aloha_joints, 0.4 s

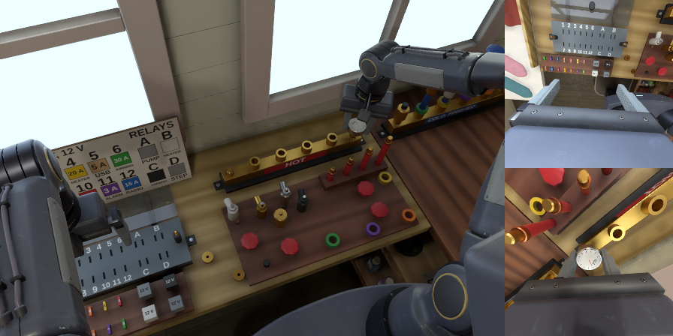R joints 20 42 21 85 -40 61 -129, 533 -281 71, 0 0 -100, 56 83 0, 45. L joints 1 -5 -8 102 -21 80 -6, 337 349 278, 0 0 -100, 0 -100 0, 110. Torso joints 496. Base. Camera 38 193 884, 49 -19 -85, -35 -94 1
[0.015, -0.089, -0.147, 1.784, -0.364, 1.399, -0.107, 1.00, 0.358, 0.731, 0.374, 1.476, -0.701, 1.057, -2.244, 0.40, 0.496, 0.000, 0.000, 0.000]

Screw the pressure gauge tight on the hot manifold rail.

[0.015, -0.090, -0.147, 1.785, -0.364, 1.399, -0.107, 1.00, 0.238, 0.710, 0.189, 1.473, -0.568, 1.010, -1.444, 0.30, 0.496, 0.000, 0.000, 0.000]
